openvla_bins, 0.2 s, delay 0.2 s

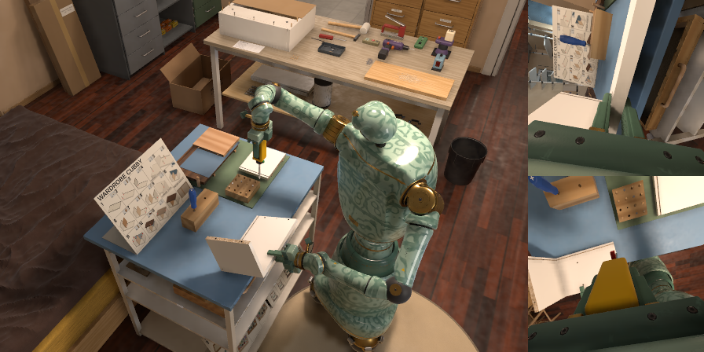R -17 -98 1817, -2 72 69, 49 -60 64, 42. L 30 310 1826, -83 -5 56, 30 80 52, 16. Base. Camera 1562, 0 -72 -69

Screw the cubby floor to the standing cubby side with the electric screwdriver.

128 128 128 128 128 128 3 122 135 140 137 118 139 0 128 128 128
